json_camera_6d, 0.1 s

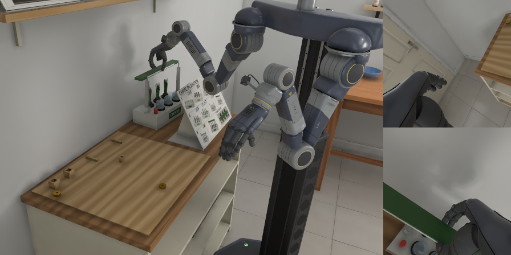R -166 -298 1755, -5 89 44, -88 -25 41, 35, tips 15 22 124, 24 71 125, 7 71 125, -10 42 56, -22 42 51. L 135 61 1037, -5 89 45, 81 -23 54, 96, tips 15 12 123, 21 -106 124, 4 -106 125, -13 -107 122, -28 -104 102. Base. Camera 835, 5 -89 -45
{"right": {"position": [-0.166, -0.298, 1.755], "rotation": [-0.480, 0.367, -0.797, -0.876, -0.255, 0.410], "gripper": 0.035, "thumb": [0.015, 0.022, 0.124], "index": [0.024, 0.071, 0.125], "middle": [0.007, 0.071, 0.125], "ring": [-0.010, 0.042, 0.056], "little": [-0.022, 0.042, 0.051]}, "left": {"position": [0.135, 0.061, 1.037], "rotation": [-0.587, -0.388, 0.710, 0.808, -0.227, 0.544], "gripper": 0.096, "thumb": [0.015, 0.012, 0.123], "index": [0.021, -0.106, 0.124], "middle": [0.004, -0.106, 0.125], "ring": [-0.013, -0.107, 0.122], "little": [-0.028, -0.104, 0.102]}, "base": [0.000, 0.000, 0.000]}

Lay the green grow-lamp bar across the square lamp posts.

{"right": {"position": [-0.155, -0.322, 1.799], "rotation": [-0.488, 0.369, -0.791, -0.871, -0.264, 0.414], "gripper": 0.020, "thumb": [0.016, 0.040, 0.120], "index": [0.023, 0.062, 0.123], "middle": [0.006, 0.063, 0.122], "ring": [-0.011, 0.042, 0.056], "little": [-0.022, 0.042, 0.050]}, "left": {"position": [0.135, 0.061, 1.036], "rotation": [-0.587, -0.388, 0.710, 0.808, -0.228, 0.544], "gripper": 0.096, "thumb": [0.015, 0.012, 0.123], "index": [0.021, -0.106, 0.124], "middle": [0.004, -0.106, 0.125], "ring": [-0.013, -0.107, 0.122], "little": [-0.028, -0.104, 0.102]}, "base": [0.000, 0.000, 0.000]}
